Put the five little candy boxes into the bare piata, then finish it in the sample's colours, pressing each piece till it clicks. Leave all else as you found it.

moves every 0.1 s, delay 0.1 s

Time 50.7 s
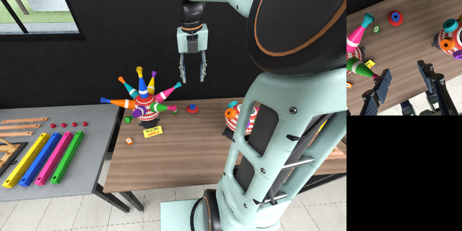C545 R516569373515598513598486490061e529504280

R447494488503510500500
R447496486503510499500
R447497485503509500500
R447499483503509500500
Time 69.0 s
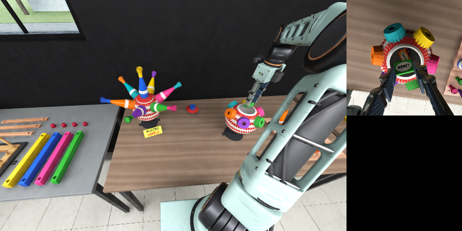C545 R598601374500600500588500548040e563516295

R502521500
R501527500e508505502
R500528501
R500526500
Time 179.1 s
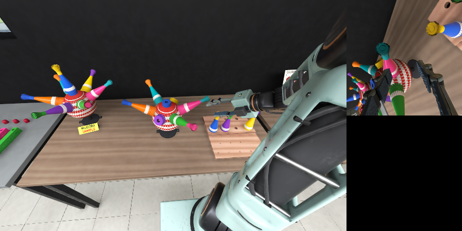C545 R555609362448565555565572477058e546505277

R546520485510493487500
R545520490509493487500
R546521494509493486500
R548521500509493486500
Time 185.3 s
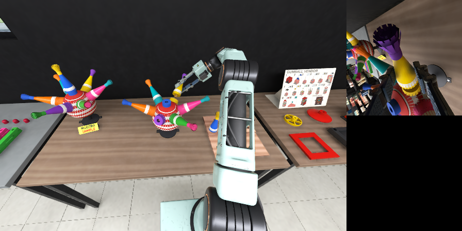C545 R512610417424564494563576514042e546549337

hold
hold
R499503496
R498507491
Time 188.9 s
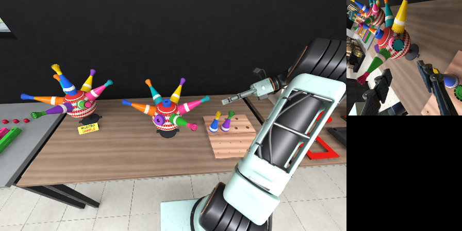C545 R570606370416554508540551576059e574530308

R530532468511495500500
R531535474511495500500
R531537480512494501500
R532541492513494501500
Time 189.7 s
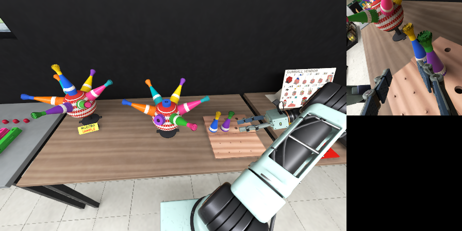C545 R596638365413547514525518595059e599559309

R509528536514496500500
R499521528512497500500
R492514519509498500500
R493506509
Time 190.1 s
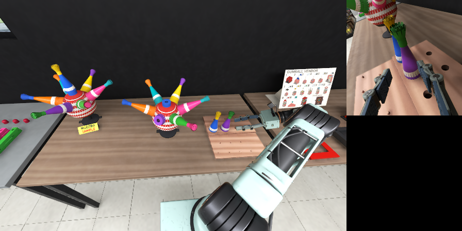C545 R597648377411543517519501598059e601576314

R497501503
hold
hold
R495504503
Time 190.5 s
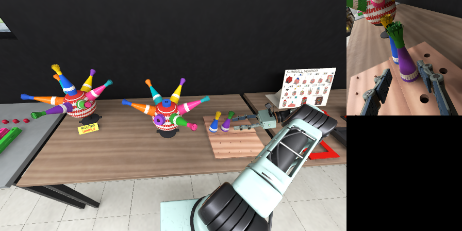C545 R597648377412544517519501598059e601575314

R490507506
R486509506
R485508505
R486506503e494494506
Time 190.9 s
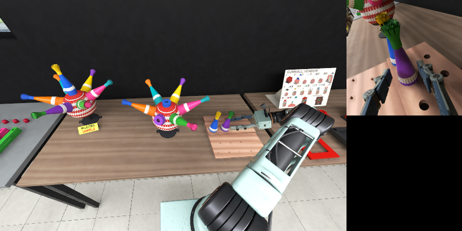C545 R591651379412544517519501598059e600575315

R490505502500500500482
R494503501
R497502501
hold
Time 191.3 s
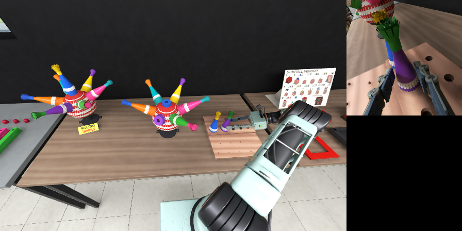C545 R588653380412544517519501598043e598574317

hold
hold
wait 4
R500489500501500499500
R500476500502499497500
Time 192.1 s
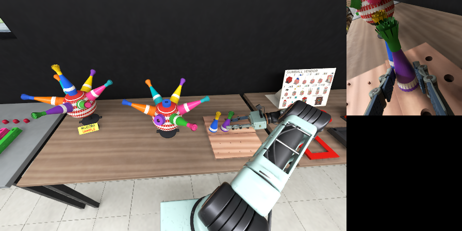C545 R588652380412544517519500598042e598572316

R499461499503498496500
R497452499503498495500
R495446498505497494500
R492446496505495492500
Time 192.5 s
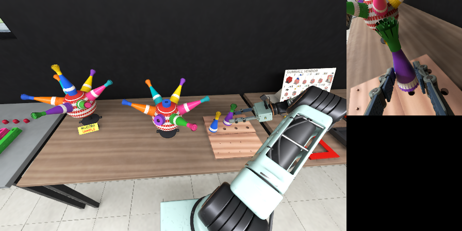C545 R587631379415550517516493598042e593554312

R489448495505495492500
R485449494506494492500e473456487
R481451493506494491500
R476452492506494491500
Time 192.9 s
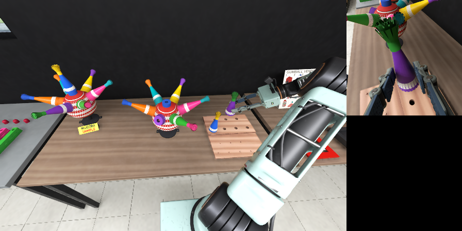C545 R579607376423561516505481598042e581533306

R470455491506493491500
R466458492505492490500
R462462495505492490500
R458464497505491490500
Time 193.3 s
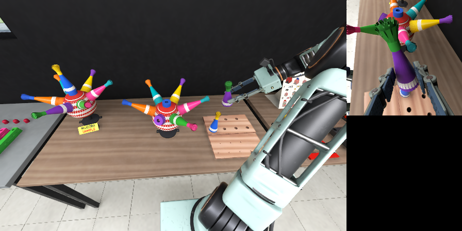C545 R565591373430570513492474596042e565517296

R457468500505491490500
R455470504505491490500
R453474507505491490500
R450479507505490490500
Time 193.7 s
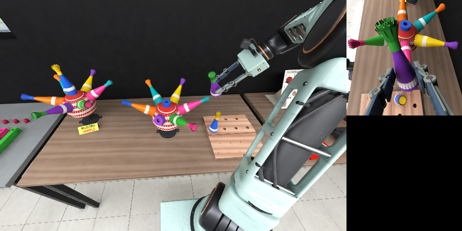C545 R543577375442581510472469591042e551509289

R448485506505490490500
R447490503504489490500
R447498497504489489500
R447506491504489489500
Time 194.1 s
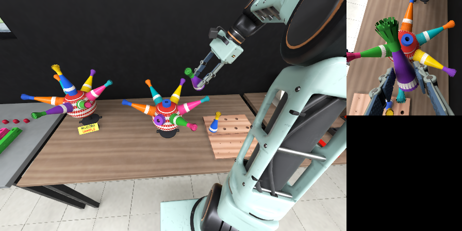C545 R523574376454588507455470584042e541506285

R449512483503489490500
R454517479502489490500
R458521475502488490500
R460522472502488490500
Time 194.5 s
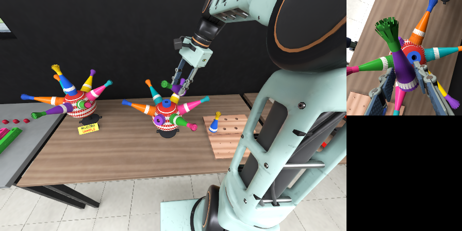C545 R502581367468595503437476573042e533504278

R462525469501488490500
R464527468501488490500
R465529468500488490500
R467529468500488490500
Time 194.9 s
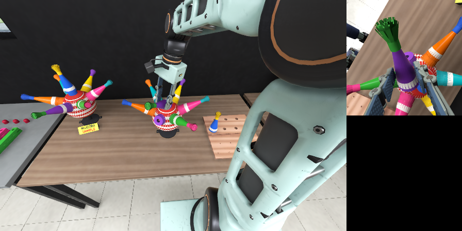C545 R486593354483599500421486560042e529503274

R470532470499488491500
R474531474498489492500
R482527484499491494500
R491520495499494496500
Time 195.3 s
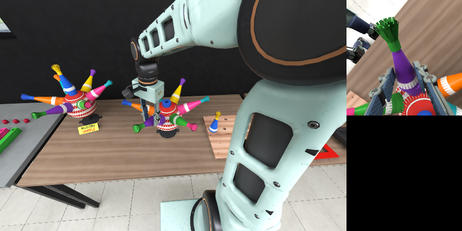C545 R474607343497600497411499545043e526504279

R497511499
hold
hold
hold
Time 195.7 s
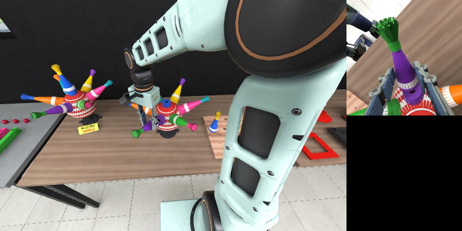C545 R474609343498600496410500544043e525505282

R503503507
R505506512500501499500
R506507514
R505506512
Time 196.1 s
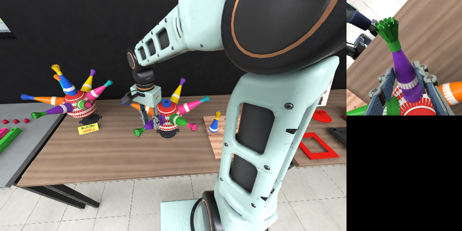C545 R476611347499600496411501545043e525506286

R505506511501500500500
R505506511
R505506511
R505505510
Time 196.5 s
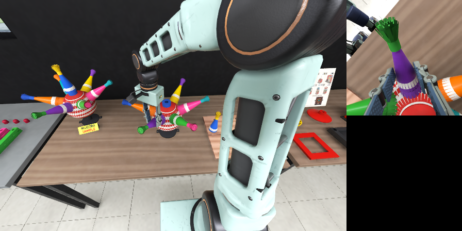C545 R477613351498600496411500545043e526507290

R505505510
hold
hold
R502502504
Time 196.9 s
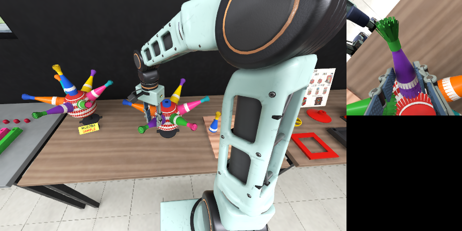C545 R478613352498600496411500545043e526508291

R500500500502500499515
R500500499
hold
R500499499500500500500
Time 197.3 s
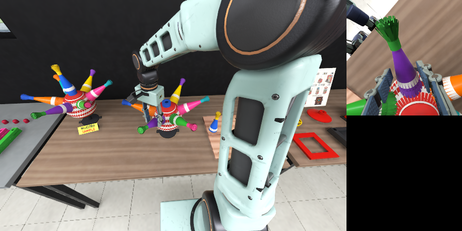C545 R477613351499600497411500545058e526507289

R500497500
R500489501
R502479502500501501500
R512472508499504503500
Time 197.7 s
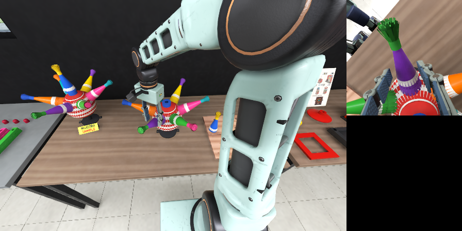C545 R478608351498600497411500545058e526506287

R524471514498507504500
R534475521497508506500
R540480524497510507500
R543484525497510507500
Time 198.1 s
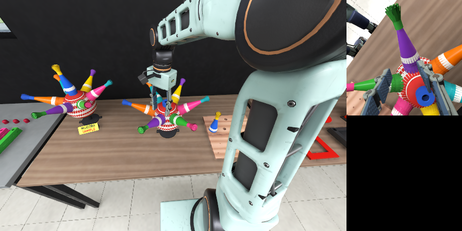C545 R494596360487599494419493558058e530506285

R543485525496510507500
R544487524496510506500
R545488524496510506500
R545489524496509506500
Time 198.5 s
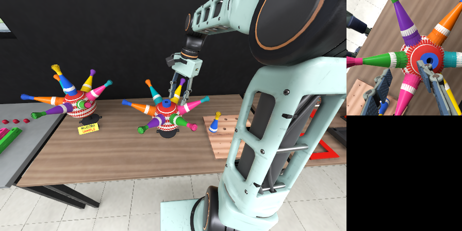C545 R510590370478597491428490568058e537508290

R546490524495509506500
R546493522495509505500
R546495520495509505500
R548500518496508505500
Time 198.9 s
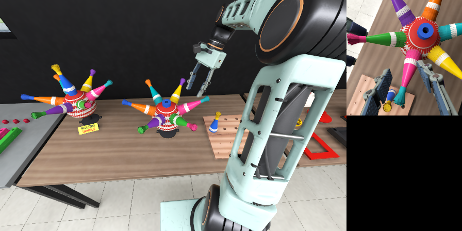C545 R531587379467594487439489579058e546514301

R548506516496508505500
R548513513495508505500
R547519510495507504500
R545526507495507504500
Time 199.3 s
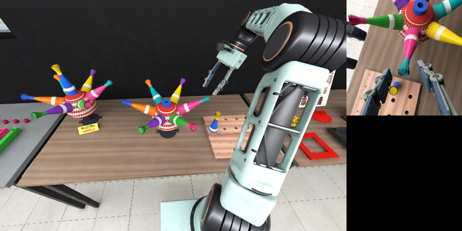C545 R552592385459590485449491586058e558524311

R541530504495507504500
R537535502496506504500
R533539500496505503500
R528543498496505503500
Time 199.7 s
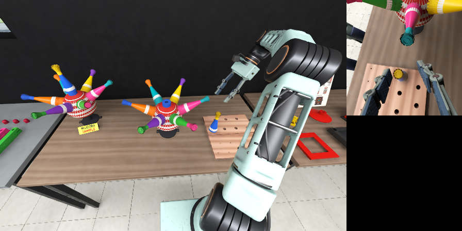C545 R569607386451586483458495591058e569536318

R523545497497505503500
R516549494497505502500
R508550493497504502500
R497547492497503502500
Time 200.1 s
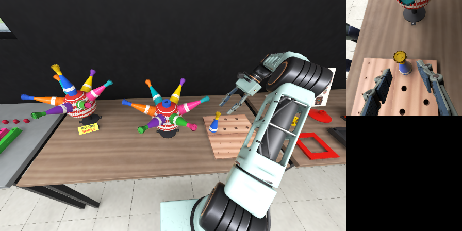C545 R576628384446582482465498594058e577545322

R491542492497503501500
R489532493
R490521496499501500500
R494509498
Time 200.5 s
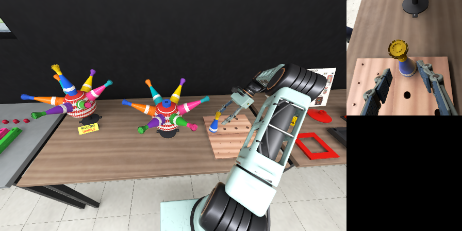C545 R572642381444581481468500595058e578548323

hold
hold
hold
R497506501
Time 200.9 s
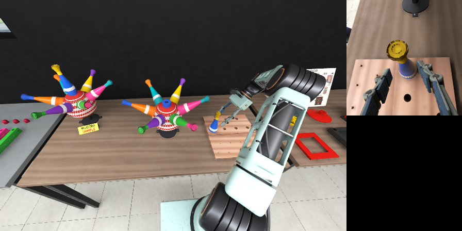C545 R572643381444581481468500595058e578548323

R494512500
R492515499
R491515498
R491513498
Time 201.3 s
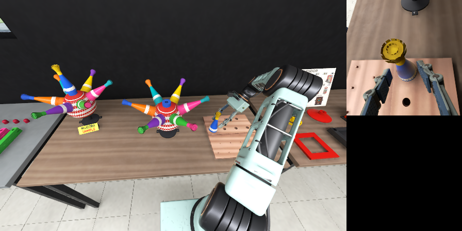C545 R568650380444581481468500595058e577550324

R493510498500500500481
R496506498
hold
hold
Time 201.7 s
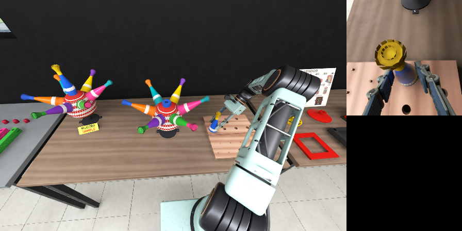C545 R566652380444581481468500595042e577550324

R500500500
hold
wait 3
R500489500
R499476498
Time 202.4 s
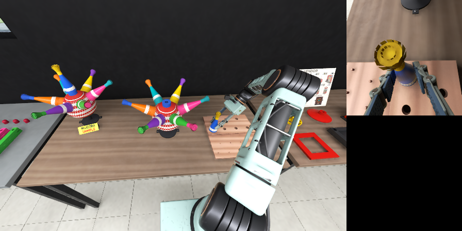C545 R566652380444581481468500595042e577549324

R493465490501501500500
R485461482500502500500
R478460475500502500500
R473462471500502500500
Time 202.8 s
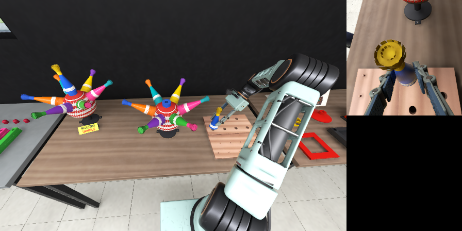C545 R562636374444581482470500595042e572533314

R471464471499502500500
R469463475499502501500
R466462481499502501500
R464460487
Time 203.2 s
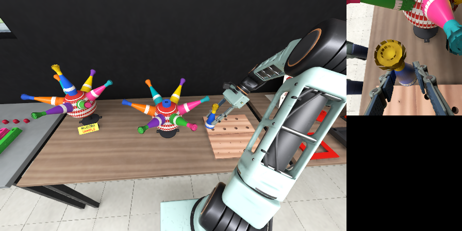C545 R549620363444581485473500596042e562518300

R463461497499501501500
R463462506499502501500
R462462513500502501500
R462465518500502501500
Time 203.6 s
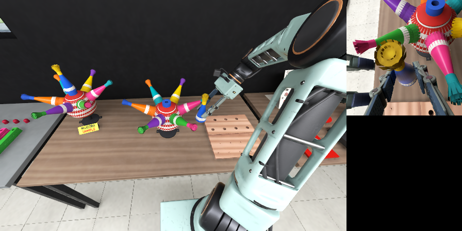C545 R530601363443581486476500597042e552512294

R461469521499503501500
R459470523
R457473521500502501500
R455477519500503501500
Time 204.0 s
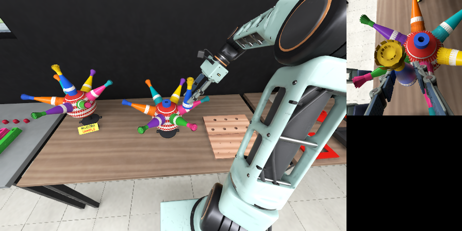C545 R515589372443581487479501598042e547512296

R454482518501503501500
R457490516501502501500
R468501511
R482510507500501501500
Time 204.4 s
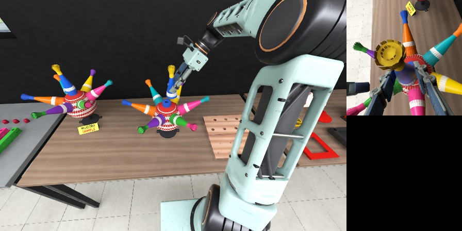C545 R495583379442581489482500598042e543513301

R493508502
R499503500
hold
hold
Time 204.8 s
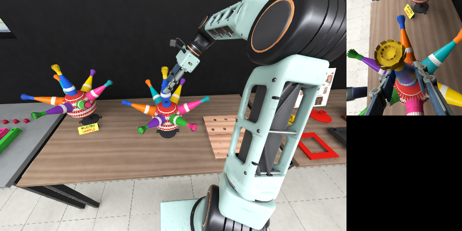C545 R493586380442581489483500599042e543513302

R501507501
R502513501
R502515501
R501513500
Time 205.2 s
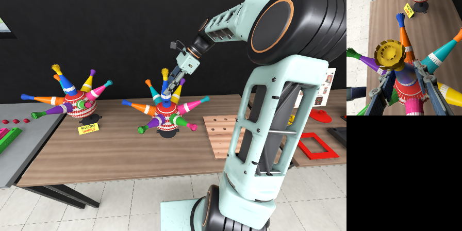C545 R493590380441580489483500599042e543514303

R500513500500501499500
R500513500
R500513499
R500511500
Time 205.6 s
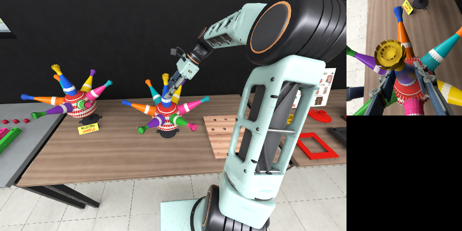C545 R493594380442581490484500599042e543515304

R500512500
hold
hold
R500506500
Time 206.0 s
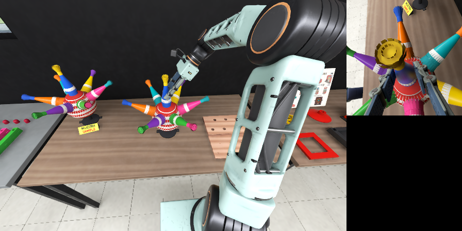C545 R493595381441580490484500599042e543515305

R500501500500500499516
R500500500
hold
hold
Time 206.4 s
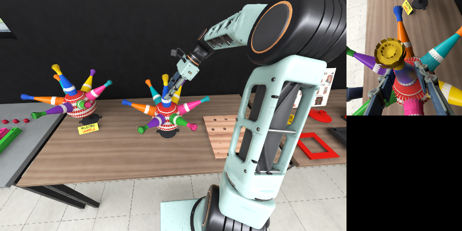C545 R493595380442581490484500599056e543514303

R501498500
R506492501
R511484502500500500522
R518475503
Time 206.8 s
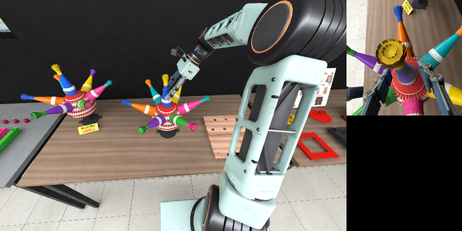C545 R495592380442581490484500599058e544514303

R523468504
R526464505
R527463505499499500530
R525466504
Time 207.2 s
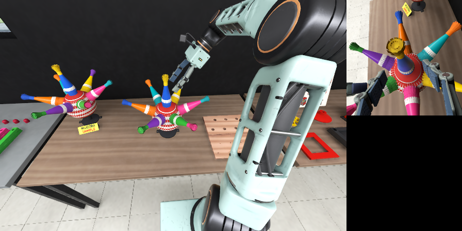C545 R505578382442581491484500599082e546514302

R523469505
R518476503
R512485502
R505492501
